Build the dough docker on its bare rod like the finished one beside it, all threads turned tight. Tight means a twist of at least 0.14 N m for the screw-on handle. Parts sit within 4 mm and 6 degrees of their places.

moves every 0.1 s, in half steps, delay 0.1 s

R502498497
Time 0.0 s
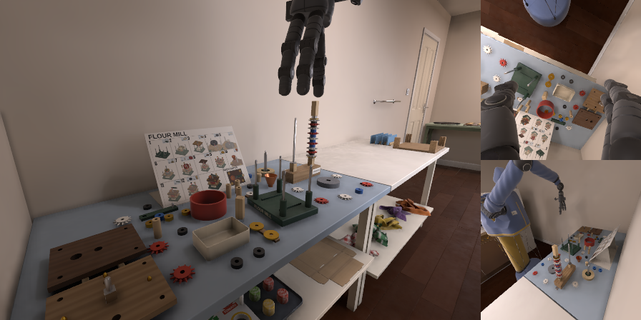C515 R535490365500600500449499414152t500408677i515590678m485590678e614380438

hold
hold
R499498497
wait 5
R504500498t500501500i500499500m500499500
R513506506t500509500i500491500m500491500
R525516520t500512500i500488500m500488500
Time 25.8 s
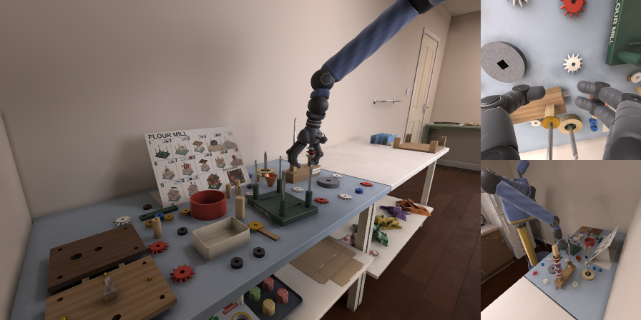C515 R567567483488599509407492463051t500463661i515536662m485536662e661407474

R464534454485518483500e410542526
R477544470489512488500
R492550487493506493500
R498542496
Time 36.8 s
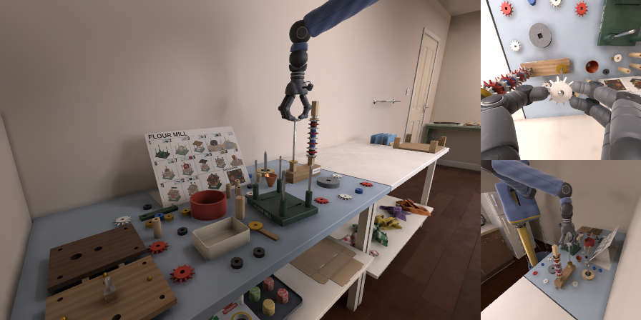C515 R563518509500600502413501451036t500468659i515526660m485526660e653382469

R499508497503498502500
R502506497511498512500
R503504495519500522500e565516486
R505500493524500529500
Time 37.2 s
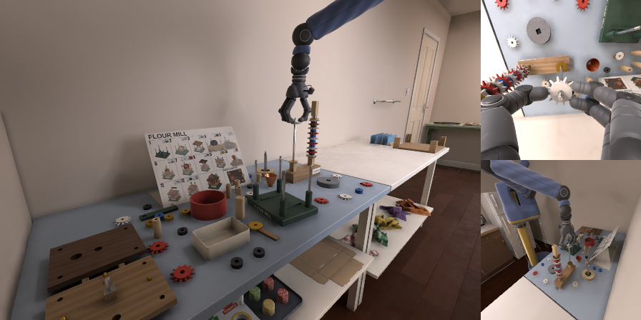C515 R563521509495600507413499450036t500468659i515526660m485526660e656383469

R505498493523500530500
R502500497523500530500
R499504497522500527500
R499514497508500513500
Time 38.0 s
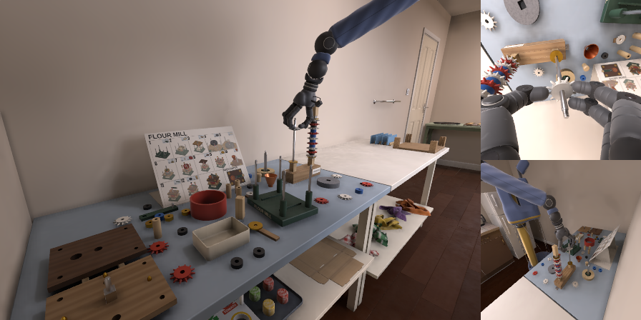C515 R563530509474594521415488449034t500469659i515527660m485524659e675389464

R502586497i500495499e470550526
R501590496500500500500e465548527
R501590496m500499500e459552528
R499584497i500495498
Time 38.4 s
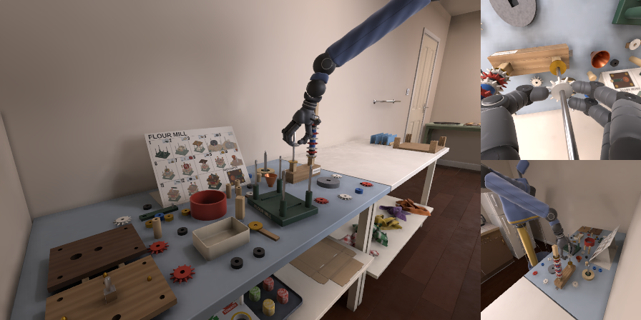C515 R563549509474594520415488449034t500469659i515527661m485524659e670399469

R498572496
R499554497
R501536496
R502518497
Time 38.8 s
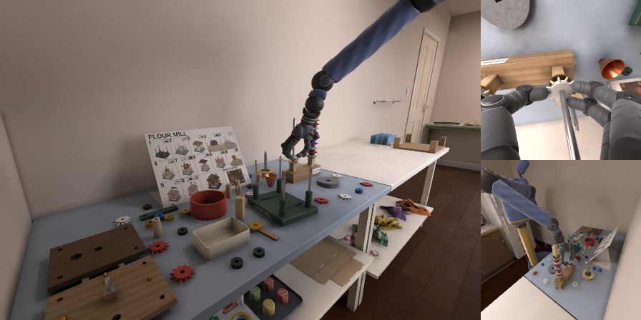C515 R563564509474594520415488449034t500468659i515527661m485523659e663406473

R499506497i500496499
R499500497t500501500i500499500
Rt500499500i500501500m500501500
Rt500497500i500502500m500503500
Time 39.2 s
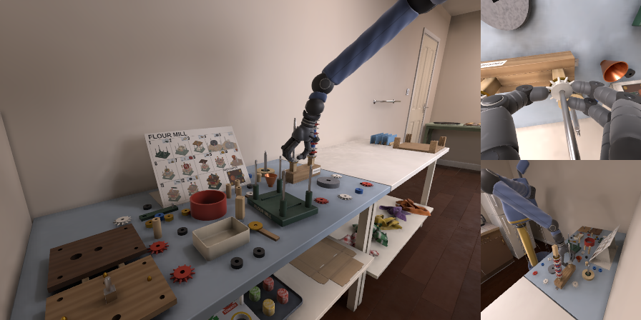C515 R563565509474594521415488449034t500468659i515527661m485523659e662407473

Rt500496500i500504500m500504500
Rt500495500i500505500m500505500
Rt500492506i500511505m500512506
Rt500491508i500508505m500511506
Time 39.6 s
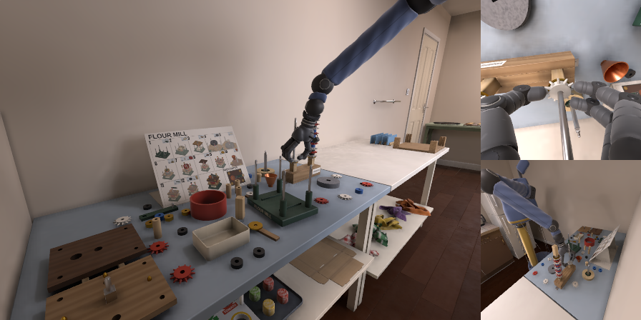C515 R563566509474594521415488449043t500464659i515531661m485527659e662407473

Rt500498503
Rt500502499m500504502
hold
Rt500502499
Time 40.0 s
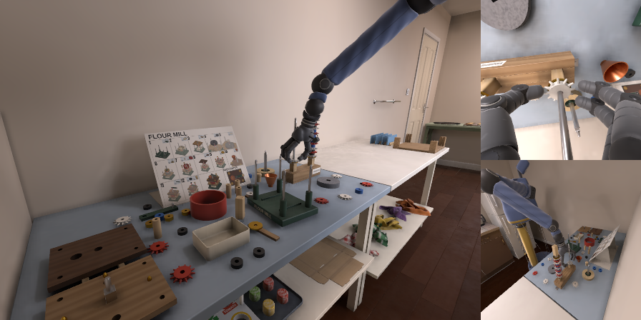C515 R563566509474594521415488449055t500460664i515538665m485537665e662407473

hold
Rt500500501
hold
R499496497
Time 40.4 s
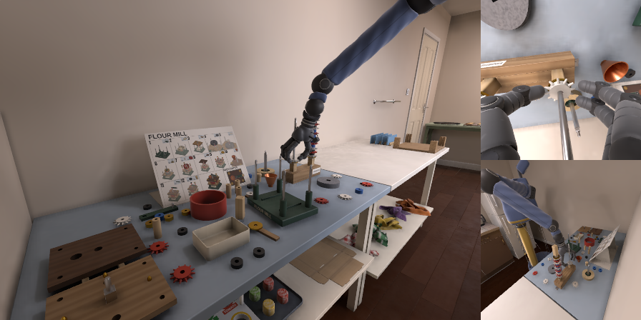C515 R563566509474594521415488449054t500461664i515538665m485538665e662407473

R503486492
R510478482e513496495
R519480465e523494491
R528488449t500502497i500496495m500496495e523496491
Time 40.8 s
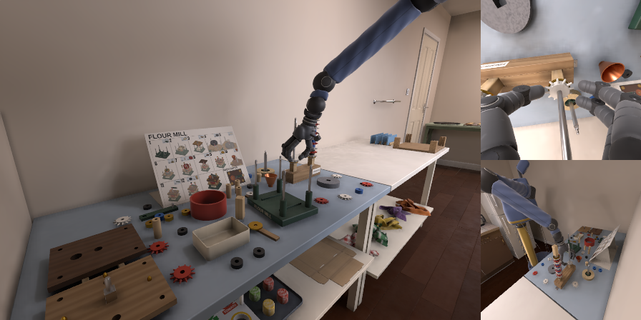C515 R565563505474594521415488449055t500461664i515538665m485538665e666405472

R530492438t500509495i500495498m500495498e520494492
R525490435498498496500t500505498m500497499e512490493
R503478429496492492500t500499499i500498498m500498498e487486501
R474462424493488485500t500504498i500498497m500498497e462482510
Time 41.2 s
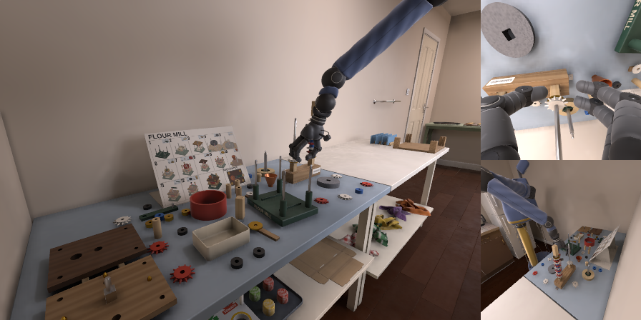C515 R570561494476595520415489448044t500467661i515534663m485534663e670403470

R447444422489484480500t500502497e429480519
R427436419485478475500t500502498i500496499m500496499e410488526
R416432418482474473500t500502500i500496500m500496500e393500529
R407434420482472473500t500507499i500496499m500496499e382518531
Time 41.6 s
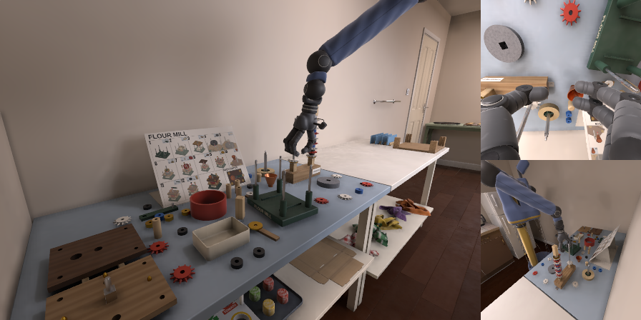C515 R559550477487599510422496437040t500468658i515531660m485530660e659398472

R398442418487470479500t500513496i500493497m500493497e379530528
R393456419490468486500t500501499i500498499m500498499e381540525
R388474419496468492500t500502499i500495499m500495499e379548521
R384490421498468496500t500494503i500502502m500502502e377556517
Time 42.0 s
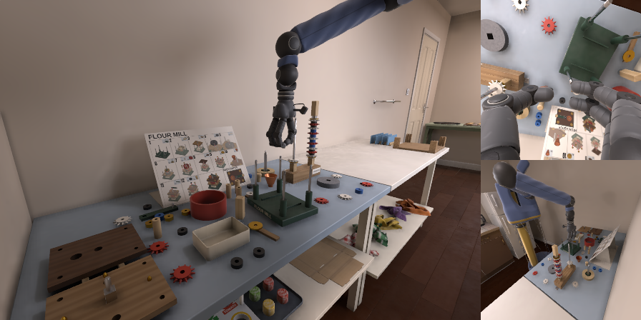C515 R538539460499600500437499422027t500475656i515525658m485525658e637403477

R383508423498466499500e376564512
R384520428500464500500e371570504
R387530428502464501500e371572497
R390534427502466501500m500501500e374572489
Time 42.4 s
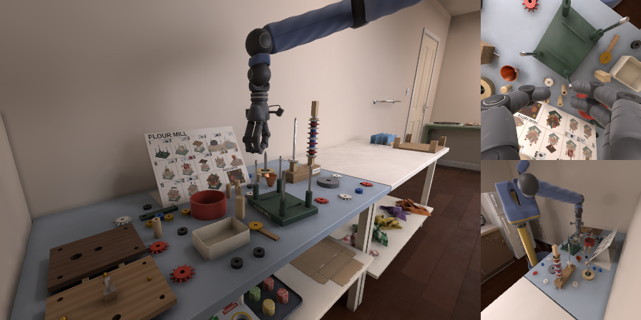C515 R514542445500600500459500409033t500471659i515527660m485527660e611416480

R394538425500466500500e379572482
R398540423499466502500
R403542419501468503500
R407544417502470501500
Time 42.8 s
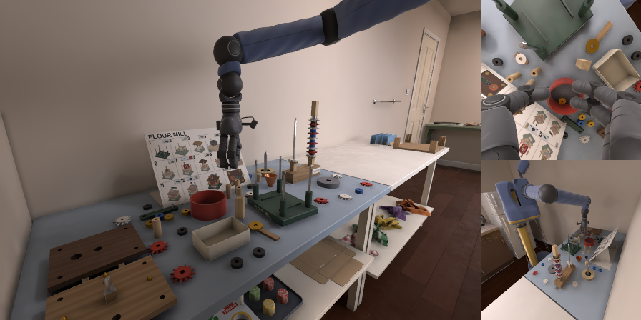C515 R491551428501600499483499401034t500471659i515527660m485527660e585431476

R409546413502472501500
R410548412501474503500
R413548414501476503500
R419548420501478503500
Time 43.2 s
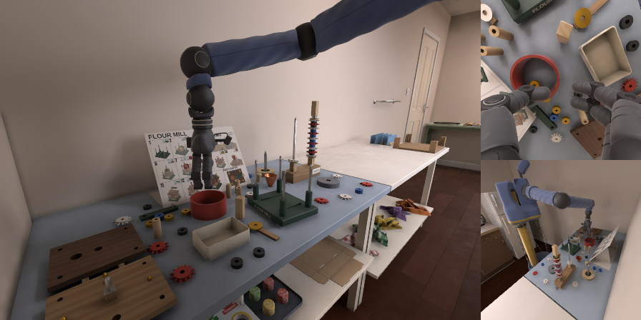C515 R471562410501600499504499400034t500471659i515527660m485527660e561445466

R431548431501482503500
R446546444501488503500e438540453
R468546466501492503500e458528466
R484546484
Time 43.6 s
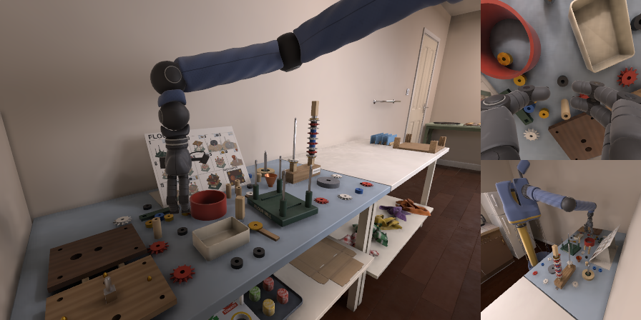C515 R457573397501600500516499401034t500471659i515527660m485527660e544456454

R498538496
R504528498
R504518501
R503510499
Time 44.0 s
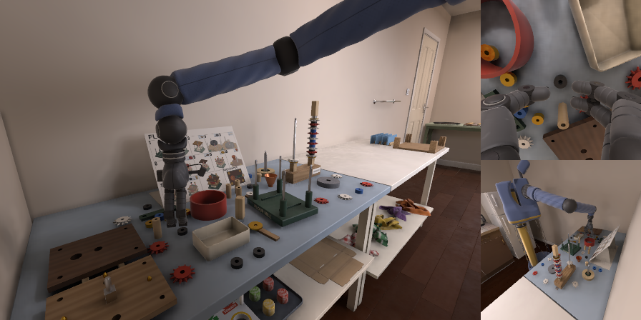C515 R456581396500600500517500401034t500471659i515527660m485527660e541460451

R501504498
hold
hold
R503496499
hold
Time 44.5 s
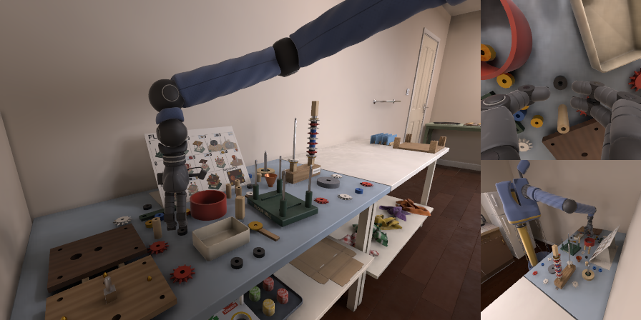C515 R455583396500600500517500401034t500471659i515527660m485527660e541461451

hold
hold
hold
R503496499
R504496501
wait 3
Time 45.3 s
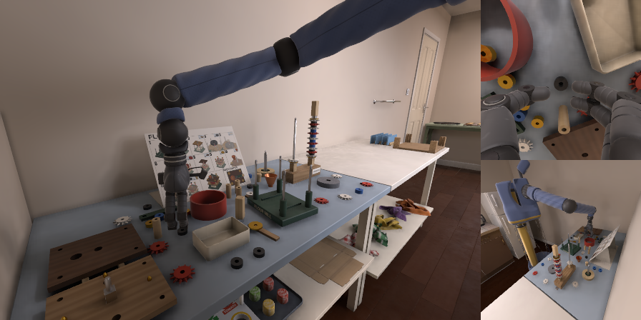C515 R456583396500600500517500401034t500471659i515527660m485527660e541460451

R503508499t500502499i500499500m500499500
R504520501t500504498i500497499m500498499
R506528502t500502500i500499500m500499500
R506530502t500502499i500498499m500498499
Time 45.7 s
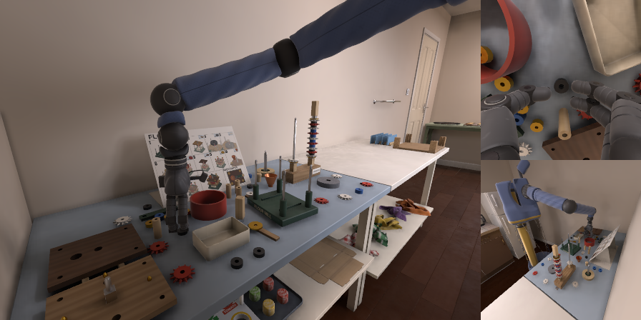C515 R456587396500600500517500401029t500474658i515525660m485526660e541462451

R504526501t500502500
R503520499t500499500i500500501m500499500
R501510498i500501501m500500501
R501504498
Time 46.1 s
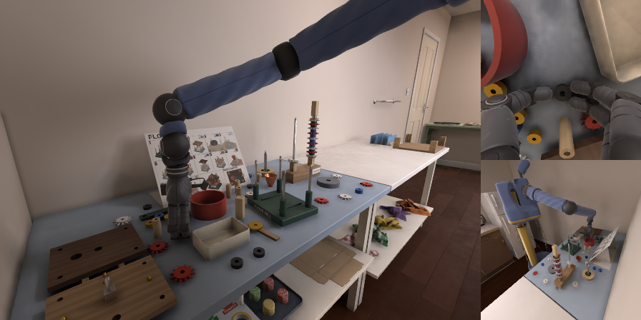C515 R456592397500600500516500401029t500474658i515525660m485525660e541464450

hold
Rt500505500i500495500m500495500
hold
hold
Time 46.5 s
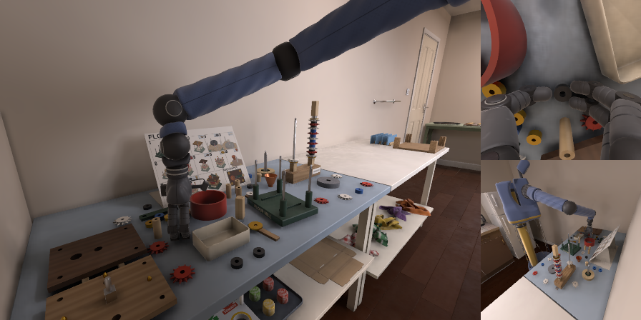C515 R456592397500600500517500401026t500475658i515523660m485523660e541464450

Rt500503501i500496501m500495501
Rt500498500i500500501m500500501
Rt500500499i500499499m500499499
R504500498t500501499
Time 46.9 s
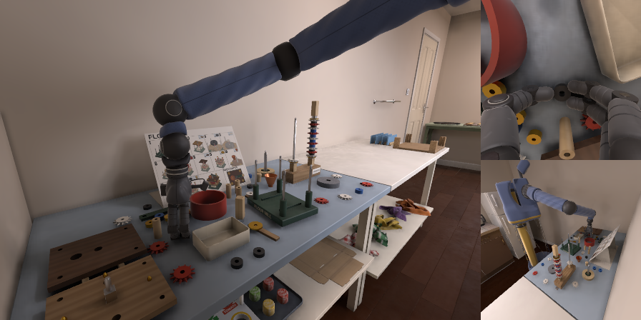C515 R456592397499600500516500401022t500476659i515520660m485521660e541464450

Rt500504499i500498499m500498499
hold
Ri500498500
Rm500497500
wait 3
R503494499
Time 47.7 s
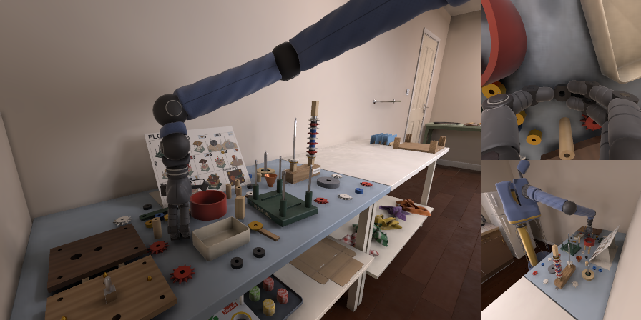C515 R456592397499600500516500401020t500477658i515520660m485521660e541464450

R503492499
R502486497
R502470497
R501450498
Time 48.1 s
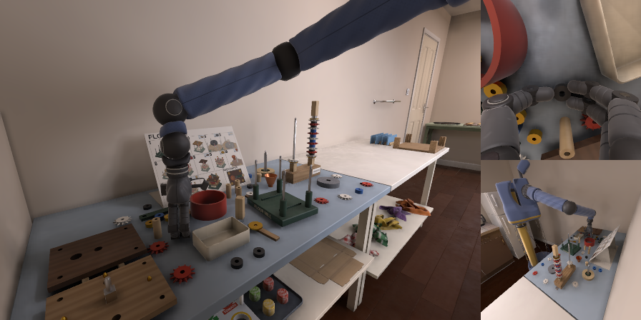C515 R456591397500600500517500401020t500477658i515520660m485521660e541464450

R503438499
R506434502
R515436513501502498500
R528436526501506498500
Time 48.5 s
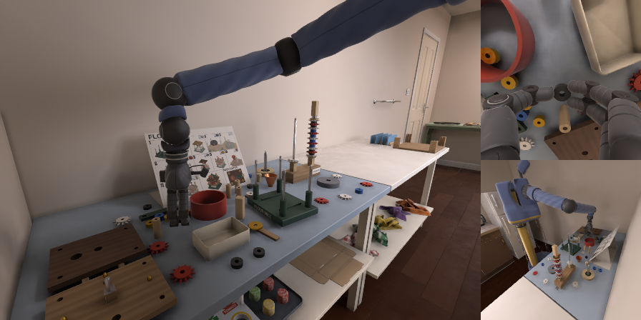C515 R457580397499600500516500401020t500477658i515520660m485521660e543459453

R543436547500512500500
R559434560500516500500
R571432573498520499500
R575430578499522497500
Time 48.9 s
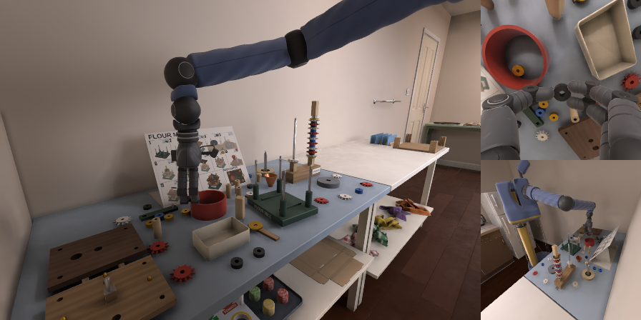C515 R465567406499600500509500400020t500477658i515520660m485521660e553451461

R578432580499526497500
R578432580500528500500
R582434583500528500500
R582434583499530497500
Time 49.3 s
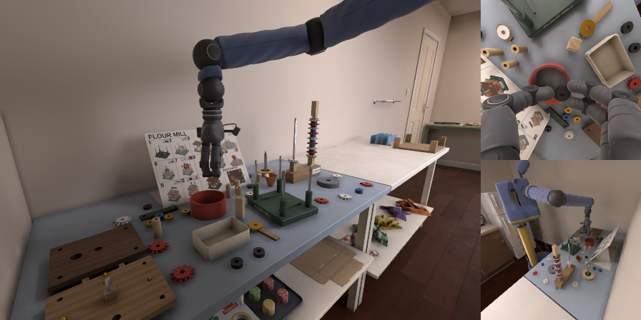C515 R483551426499600500488500401020t500477658i515520660m485521660e579434474

R582434583499532497500
R582436583498532499500e602442521
R582436583500532500500e601450516
R582436583501532498500e601448511
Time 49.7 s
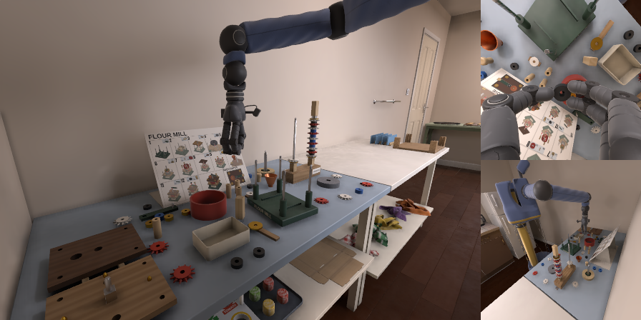C515 R498539441499600500468500405020t500477658i515520660m485521660e595424478

R581438584501534498500e596448505
R583442584499534497500e598456502
R581440584498532499500
R584446586500532500500
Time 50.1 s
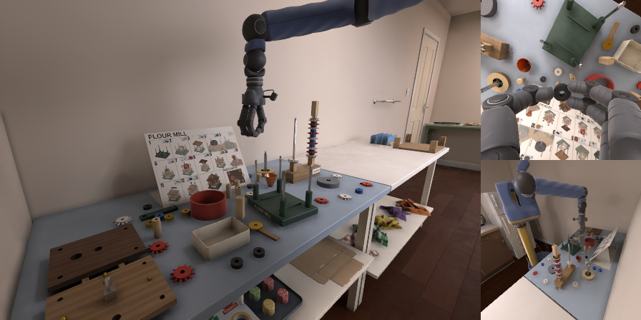C515 R515527460499600500446500416020t500477658i515520660m485521660e618413480

R585450588501530498500
R588454587501530498500e582466486
R587458589500528500500e579472484
R587462589500526500500e575474483
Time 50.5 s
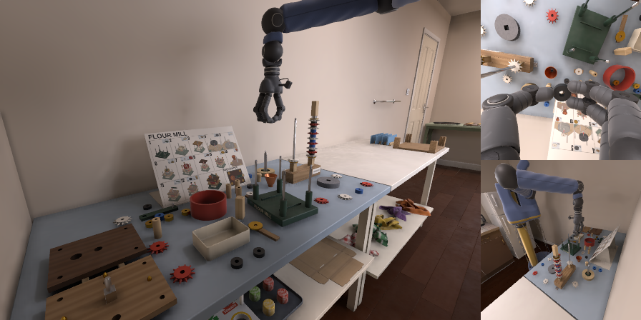C515 R535515481500600500426500432020t500477658i515520660m485521660e643402477

R586464590501524498500e565478484
R582470585501520498500
R573476577500516500500
R562480565500512500500
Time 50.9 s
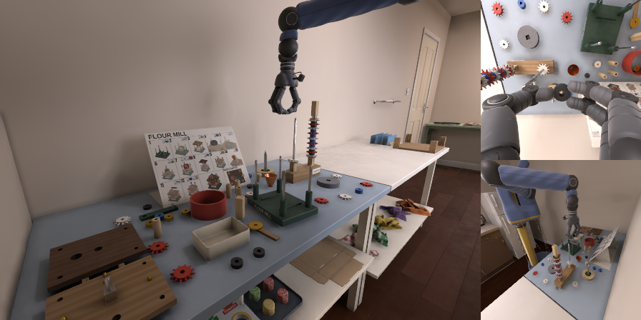C515 R551510498500600500417499444020t500477658i515520660m485521660e654398474

R544486545501508498500e511474491
R528490526e494460491
R514494515503502499500e486462493
R507496507e486472495
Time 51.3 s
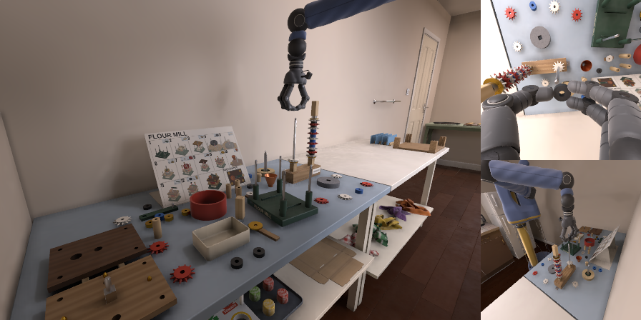C515 R562507510500600499414500450020t500477658i515520660m485520660e659389470

R505496503e485478497
Re484482499
Rt500502499m500497498
hold
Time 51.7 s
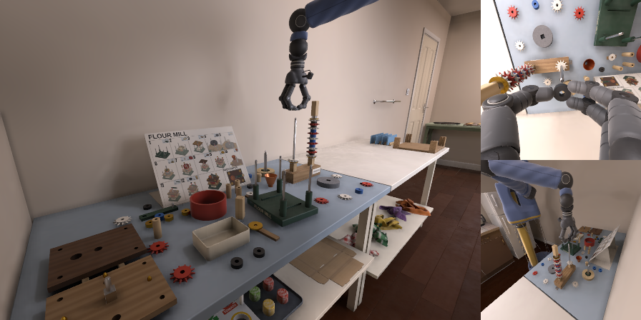C515 R563507511500600500413500450020t500477658i515520660m485520660e658385469

hold
hold
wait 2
R498498496
hold
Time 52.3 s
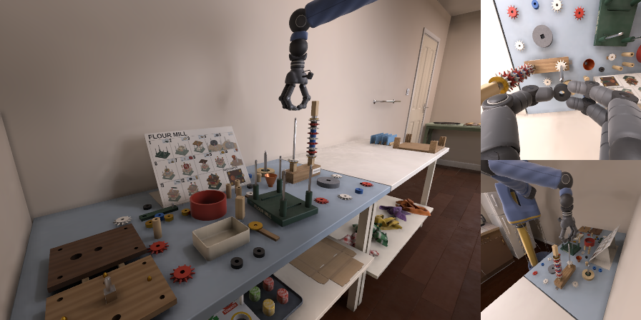C515 R563507511500600500413500450020t500477658i515520660m485520660e658385469

hold
R499496497
hold
R501504496t500501500
R503518492i500499500
R504530491503500499500m500498499
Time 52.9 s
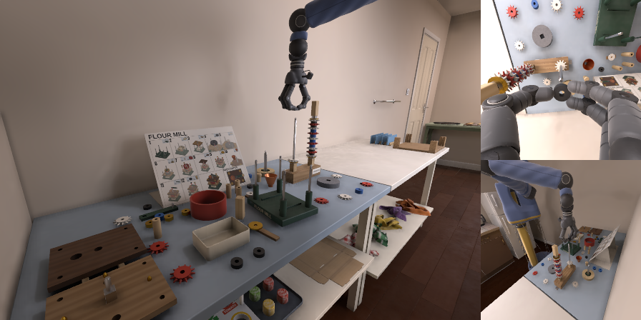C515 R562507510500600500413500450021t500477658i515520660m485520660e658385469

R504532491
R503530492503500499500
R502526494
R501522496
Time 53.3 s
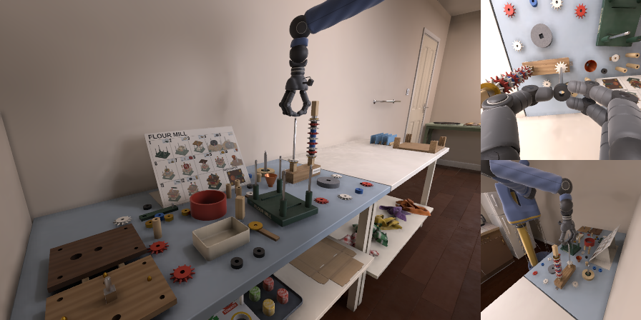C515 R563515509500600502413501450021t500477659i515520660m485520660e657387470

R499520497
R499516497
R499512497
R499508497504500505500
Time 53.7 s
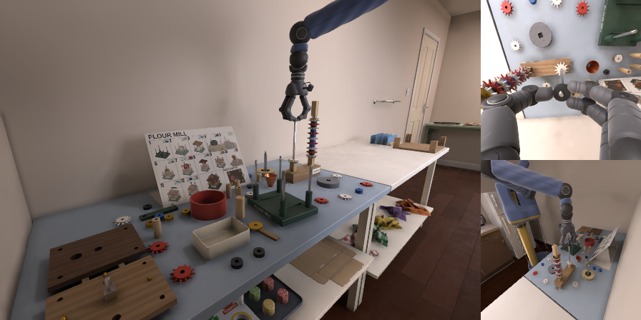C515 R563519509500600502413501450021t500477659i515520660m485520660e656389470

R502512497510500514500
R505514496517500521500
R505516496519500525500
R503520495521500526500
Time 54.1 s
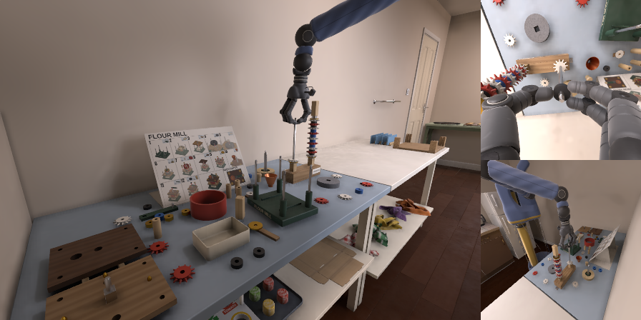C515 R563522509492599508413497450021t500477659i515520660m485520660e664390469

R501526496519500525500e566540485
R499538497514500519500
R499554497
R499570497t500502499
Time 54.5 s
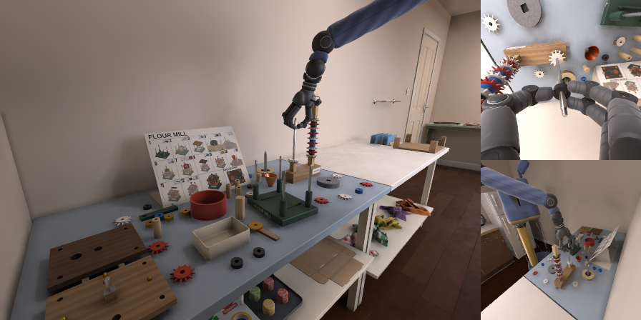C515 R563529509476595520415489449020t500477659i515520660m485520659e677396465

R497578498i500498499m500499500e479542520
R498582496e476546520
R499582497e471546521
R499576497e469542520
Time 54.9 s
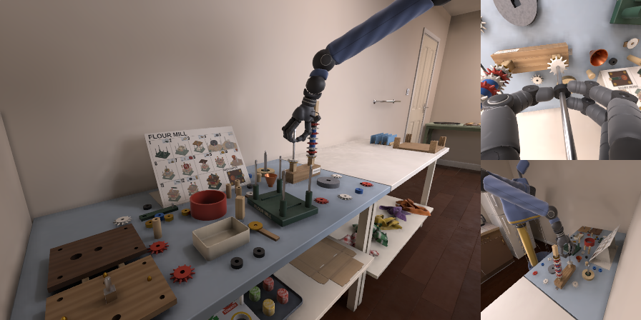C515 R563545509475595521415488449019t500478658i515519660m485519659e673403468

R499566497m500499500
R499552497
R501536496
R501520496
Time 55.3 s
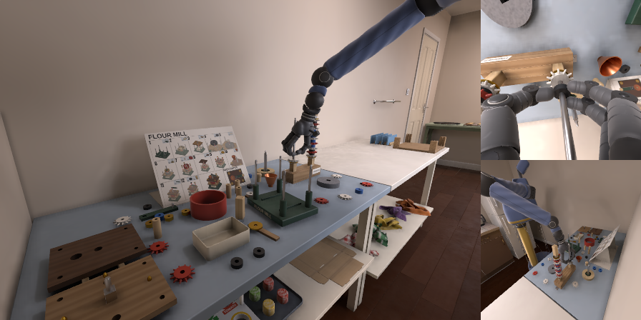C515 R563560509475595521415488449019t500478658i515519660m485519659e668410472

R499508497
R498502499i500499500
Rt500499500i500501500
R499498497t500498500i500502500m500502500
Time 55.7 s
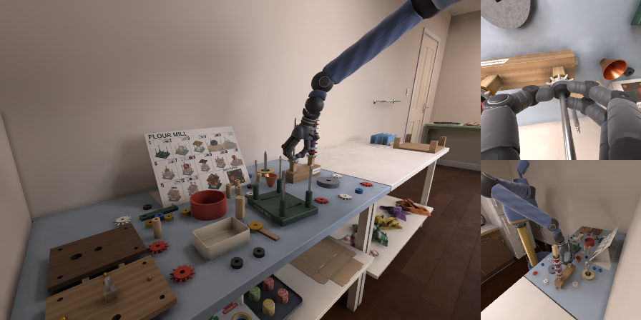C515 R563564509475595521415489449019t500478658i515519660m485519660e667411472

Rt500497500i500503500m500503500
Rt500496500i500504500m500505500
Rt500493500i500508500m500508500
hold
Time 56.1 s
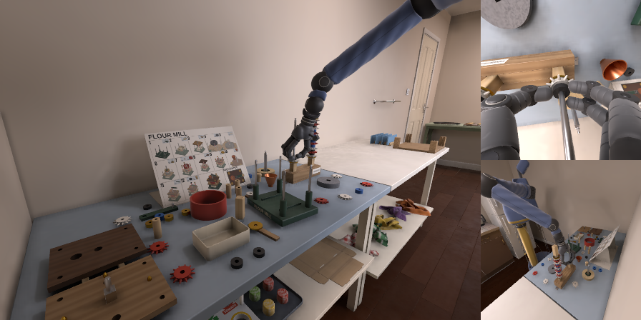C515 R563564509475595521415489449024t500475658i515522660m485521660e667411472

Rt500497500
hold
hold
Rm500501500
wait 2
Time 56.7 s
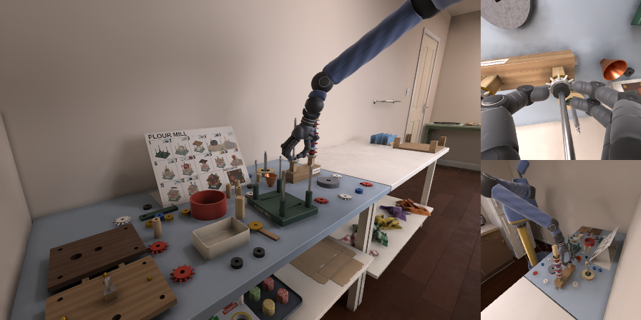C515 R563564509475595521415489449036t500470658i515529660m485528660e667411472

hold
R504486491
R511476481
R523480460e530496489
R533490438499502502500t500496500i500504500m500504500
